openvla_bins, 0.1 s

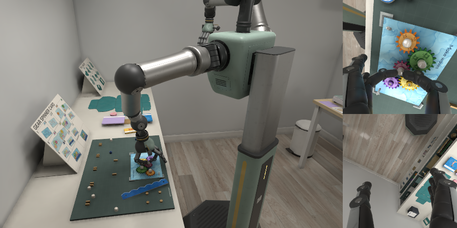R 262 -503 1686, -1 91 42, -72 28 -63, 126, tips 0 -75 145, 23 74 147, 0 74 147, -23 74 147. L -112 243 1160, 14 87 47, -93 27 -23, 8, tips 0 14 128, 23 -78 145, 0 -11 131, -23 -78 145. Base. Camera 744, 1 -91 -42

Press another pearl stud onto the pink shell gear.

128 128 128 128 128 128 255 128 128 128 128 128 128 128 128 128 128 128 128 128 128 128 128 128 128 19 128 128 128 128 128 128 128 126 128 128 128 128 128 128 128
